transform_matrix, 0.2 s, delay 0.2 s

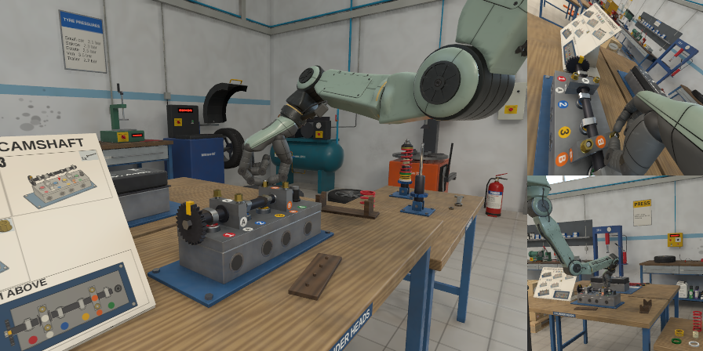R 655 83 982, 1 0 -100, 45 89 0, 3, tips 22 39 128, 25 69 130, 8 52 89, -13 49 79. Camera 11 483 1138, 84 -52 -17, -53 -85 -1
matrix: -0.893 0.450 0.006 0.655 0.450 0.893 -0.001 0.083 -0.006 0.002 -1.000 0.982; gripper: 0.003; thumb: 0.022 0.039 0.128; index: 0.025 0.069 0.130; middle: 0.008 0.052 0.089; ring: -0.013 0.049 0.079

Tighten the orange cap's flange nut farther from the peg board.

matrix: -0.605 0.796 0.004 0.653 0.796 0.605 -0.001 0.081 -0.004 0.003 -1.000 0.982; gripper: 0.000; thumb: 0.025 0.060 0.118; index: 0.028 0.050 0.118; middle: 0.008 0.052 0.082; ring: -0.013 0.049 0.074
